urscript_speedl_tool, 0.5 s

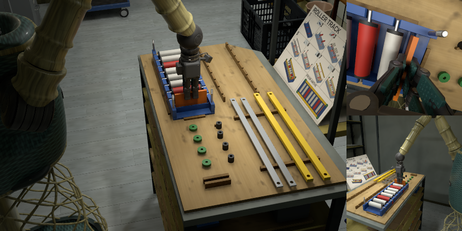R 19 900 1341, -1 100 1, 19 1 -98, 7. Base. Camera 989, -3 60 80, 100 5 0

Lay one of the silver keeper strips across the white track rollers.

speedl(in_tool([0.000, 0.001, -0.011, 0.00, 0.00, 0.00]), a=5)
rq_move(209)
set_base([0.000, 0.000, 0.000])
